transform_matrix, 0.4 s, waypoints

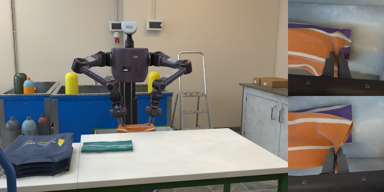R 447 -111 813, 0 18 -98, -3 -98 -18, 5. L 448 98 813, -1 -18 -98, 2 98 -18, 6. Base. Camera 2492 -313 1349, -97 17 -16, 17 98 0
right matrix: 1.000 -0.029 0.002 0.447 -0.029 -0.983 0.179 -0.111 -0.003 -0.179 -0.984 0.813; gripper: 0.005
left matrix: -1.000 0.025 -0.009 0.448 0.026 0.983 -0.179 0.098 0.004 -0.180 -0.984 0.813; gripper: 0.006
base: 0.000 0.000 0.000

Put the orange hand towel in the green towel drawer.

right matrix: 1.000 -0.029 0.004 0.447 -0.029 -0.984 0.177 -0.111 -0.001 -0.177 -0.984 0.739; gripper: 0.006
left matrix: -1.000 0.026 -0.006 0.448 0.026 0.984 -0.178 0.099 0.001 -0.178 -0.984 0.738; gripper: 0.007
